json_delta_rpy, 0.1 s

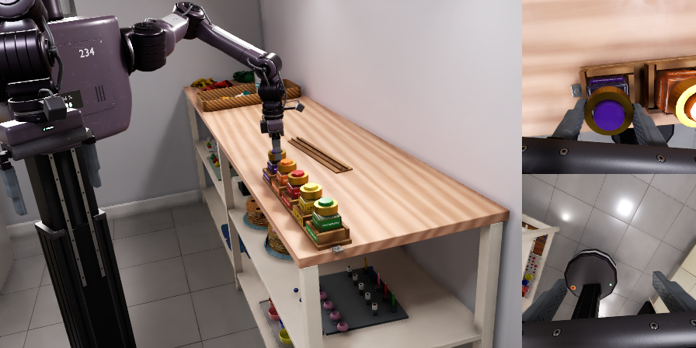R 464 -216 360, 0 0 -100, 0 -100 0, 110. L 116 618 98, 0 0 -100, 75 -66 0, 57. Base. Camera 1210 -482 639, -68 63 -36, 71 70 -10

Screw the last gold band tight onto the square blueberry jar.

{"left": {"grip": 0.15}}
